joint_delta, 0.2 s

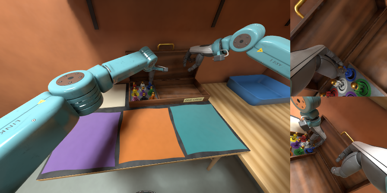R joints 102 56 -74 92 -95 52 -172, 644 -246 199, 26 15 -95, 83 48 30, 11, tips 15 28 124, 16 65 125, 7 44 74. L joints 101 -11 -88 36 60 -59 45, 708 -69 84, 9 -1 -100, -98 18 -9, 7, tips 16 -35 125, 21 -58 126, 4 -58 125. Torso joints 228. Base. Head -3 43. Camera 184 -4 427, 73 -4 -68, -5 -100 0

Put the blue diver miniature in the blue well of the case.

R500500500500500500500501t500500500i500500500m500500499 L499498508488511498486493t501493498i499506498m500501499 B500500500 E500499
